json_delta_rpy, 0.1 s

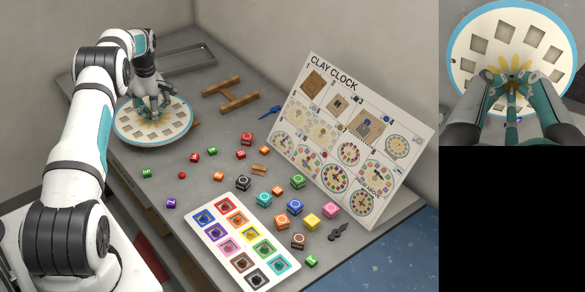R 493 581 844, 0 0 -100, -85 52 0, 20, tips 0 -19 146, 19 -6 147, 11 14 147, -11 14 147, -18 -5 146. Base. Camera 2 -549 1838, 40 61 -69, 82 -57 -3

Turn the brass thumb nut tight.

{"arm": {"position": {"x": 0.1, "y": -0.4, "z": 0.0}, "rotation": {"roll": 0.0, "pitch": 0.0, "yaw": -11.5}, "grip": 0.04}}
